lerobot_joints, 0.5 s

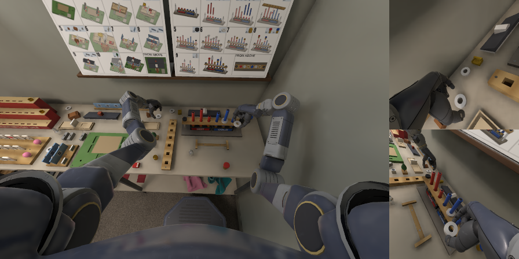R joints 18 31 -2 87 36 -97 -34, 520 -209 158, -12 17 -98, 83 56 -1, 21, tips 15 20 124, 15 68 125, 6 44 67, -9 41 60, -21 40 54. L joints 3 54 44 33 0 -61 -58, 672 270 38, -4 -9 -99, -92 38 0, 38, tips 15 -11 124, 15 -83 125, 6 -44 74, -10 -40 66, -21 -39 60. Torso joints 651. Base. Camera 106 2 700, 56 2 -83, 3 -100 0
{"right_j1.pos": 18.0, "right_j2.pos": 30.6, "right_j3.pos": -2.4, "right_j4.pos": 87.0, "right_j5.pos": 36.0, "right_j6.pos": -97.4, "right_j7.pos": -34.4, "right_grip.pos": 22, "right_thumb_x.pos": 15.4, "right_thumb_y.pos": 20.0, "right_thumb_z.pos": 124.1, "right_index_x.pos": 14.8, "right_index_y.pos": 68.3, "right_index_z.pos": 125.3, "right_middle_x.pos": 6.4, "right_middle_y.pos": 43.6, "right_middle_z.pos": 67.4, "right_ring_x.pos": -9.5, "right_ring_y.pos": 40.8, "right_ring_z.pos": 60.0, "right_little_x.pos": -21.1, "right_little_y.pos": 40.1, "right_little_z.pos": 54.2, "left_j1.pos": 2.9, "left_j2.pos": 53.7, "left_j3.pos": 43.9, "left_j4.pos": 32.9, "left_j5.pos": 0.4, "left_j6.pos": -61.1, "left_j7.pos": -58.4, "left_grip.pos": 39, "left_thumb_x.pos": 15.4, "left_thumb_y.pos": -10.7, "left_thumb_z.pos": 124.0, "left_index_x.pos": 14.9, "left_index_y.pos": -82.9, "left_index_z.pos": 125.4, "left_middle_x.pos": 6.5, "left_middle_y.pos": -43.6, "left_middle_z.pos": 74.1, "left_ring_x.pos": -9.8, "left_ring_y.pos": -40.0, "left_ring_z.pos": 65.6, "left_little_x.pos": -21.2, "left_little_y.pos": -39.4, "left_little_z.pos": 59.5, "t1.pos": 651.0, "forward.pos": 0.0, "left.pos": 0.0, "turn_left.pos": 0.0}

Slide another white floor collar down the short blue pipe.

{"right_j1.pos": 15.6, "right_j2.pos": 36.0, "right_j3.pos": -4.1, "right_j4.pos": 78.9, "right_j5.pos": 31.7, "right_j6.pos": -88.3, "right_j7.pos": -25.1, "right_grip.pos": 6, "right_thumb_x.pos": 16.3, "right_thumb_y.pos": 29.2, "right_thumb_z.pos": 123.0, "right_index_x.pos": 16.1, "right_index_y.pos": 59.3, "right_index_z.pos": 123.3, "right_middle_x.pos": 6.4, "right_middle_y.pos": 43.9, "right_middle_z.pos": 64.0, "right_ring_x.pos": -9.7, "right_ring_y.pos": 42.1, "right_ring_z.pos": 57.7, "right_little_x.pos": -21.4, "right_little_y.pos": 41.5, "right_little_z.pos": 51.9, "left_j1.pos": 2.8, "left_j2.pos": 53.6, "left_j3.pos": 44.0, "left_j4.pos": 33.2, "left_j5.pos": 0.5, "left_j6.pos": -61.3, "left_j7.pos": -58.4, "left_grip.pos": 39, "left_thumb_x.pos": 15.4, "left_thumb_y.pos": -10.5, "left_thumb_z.pos": 124.0, "left_index_x.pos": 14.9, "left_index_y.pos": -82.9, "left_index_z.pos": 125.3, "left_middle_x.pos": 6.5, "left_middle_y.pos": -43.6, "left_middle_z.pos": 74.2, "left_ring_x.pos": -9.9, "left_ring_y.pos": -40.8, "left_ring_z.pos": 64.9, "left_little_x.pos": -20.9, "left_little_y.pos": -39.5, "left_little_z.pos": 59.7, "t1.pos": 650.7, "forward.pos": 0.0, "left.pos": 0.0, "turn_left.pos": 0.0}
